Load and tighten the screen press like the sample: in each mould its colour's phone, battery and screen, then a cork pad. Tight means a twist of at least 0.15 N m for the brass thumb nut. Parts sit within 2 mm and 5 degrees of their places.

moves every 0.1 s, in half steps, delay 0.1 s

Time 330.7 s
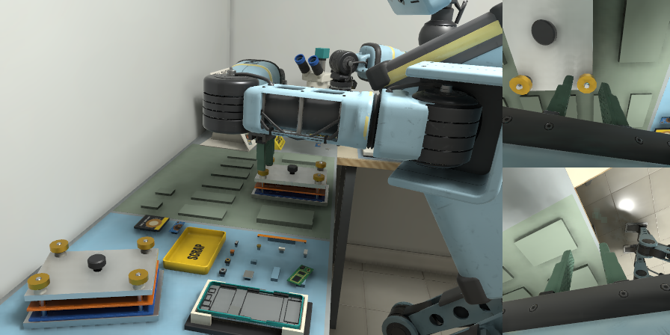C521 R572588574500600500592500460038e648534587 L512592503501600500458500409039e493536429

L523492495500400500500
L527496494500396500500
L530496493498396499500
L532498494498396499500
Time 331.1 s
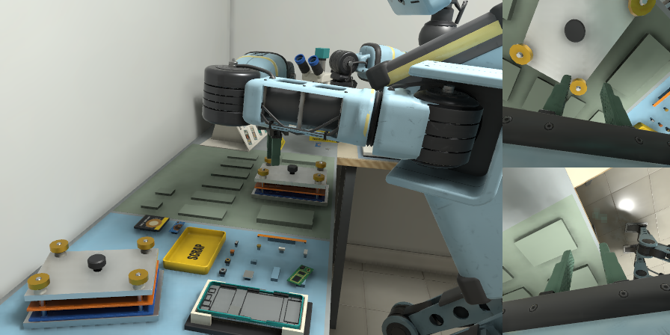C521 R572588574500600500592500460038e648534587 L517589502500600501526500403044e493533429

L532500494499396502500
L532500494499396502500e503490505
L532500494500394500500e504490508
L532500494498396499500e504492508
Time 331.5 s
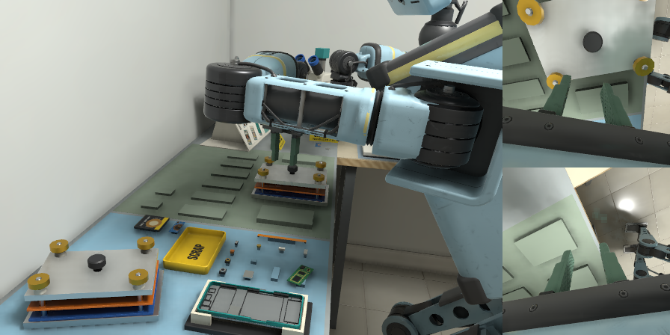C521 R572588574500600500592500460038e648534587 L524588500500600501587501450044e493532430

L530498493498396499500e504492508
L532498494500396500500e504492508
L532500494500396500500e506488508
L532500494498396499500e507488511
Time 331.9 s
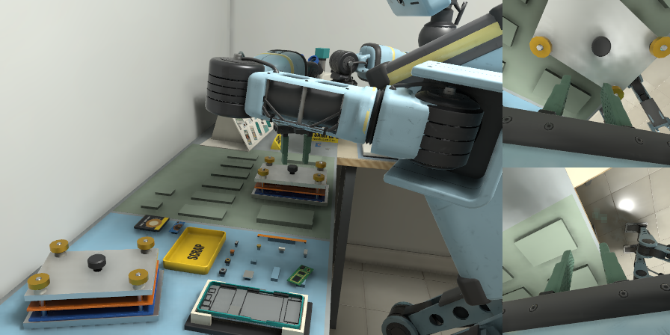C521 R572588574500600500592500460038e648533587 L532588499500600500593500536044e494530432

L532500492498394499500
L532502492497394501500
L530498493499396502500
L532498494500398500500
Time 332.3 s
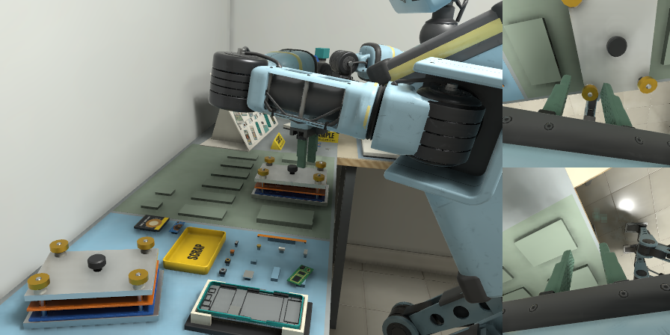C521 R572588574500600500592500460038e648533587 L538588497500600500548500588044e495528434

L527498494500406500500
L523500495498420499500
L516500497498444499500e506488508
L511500497500466500500
